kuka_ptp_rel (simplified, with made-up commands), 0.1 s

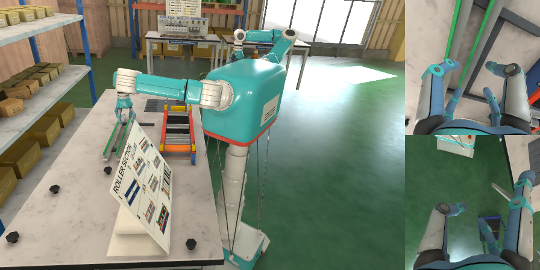R joints 57 117 -42 131 -62 87 -112, 278 -422 1139, 1 0 -100, 84 -54 1, 32, tips 0 -23 123, 92 0 112, 0 23 123, -94 0 111. L joints 87 50 -94 75 -79 72 -35, 551 265 956, 0 0 -100, 26 -97 0, 64, tips 0 39 123, 39 0 124, 0 -39 123, -39 0 123. Torso joints 497. Base. Camera -448 1084 1586, 46 -74 -49, -83 -56 6

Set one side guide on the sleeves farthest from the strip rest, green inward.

R: PTP_REL {A1 -0.02, A2 -0.08, A3 0.00, A4 -0.06, A5 -0.04, A6 0.03, A7 0.00}
R: GRIP(32.3)
L: PTP_REL {A1 -0.69, A2 -0.36, A3 0.07, A4 -0.62, A5 -0.36, A6 -0.37, A7 -3.48}
L: GRIP(64.5)
